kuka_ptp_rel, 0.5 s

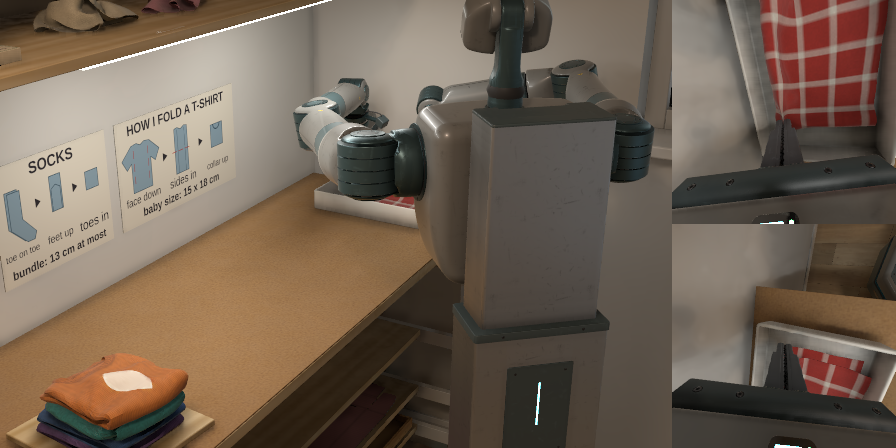R joints 93 17 -104 83 -102 82 -162, 722 -104 47, 22 -19 -96, -72 63 -29, 2. L joints 83 6 -81 36 -98 73 -102, 868 62 49, 22 -19 -96, -72 64 -29, 2. Torso joints 639. Base. Camera -1495 607 892, 91 -18 -37, -19 -98 -1

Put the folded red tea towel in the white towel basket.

R: PTP_REL {A1 -1.18, A2 0.22, A3 -0.56, A4 -2.08, A5 -1.10, A6 -1.48, A7 -1.11}
R: GRIP(0.0)
L: PTP_REL {A1 -0.35, A2 -8.08, A3 3.49, A4 -17.63, A5 -0.24, A6 -1.51, A7 -10.19}
L: GRIP(4.5)
SET_torso({t1 0.9})
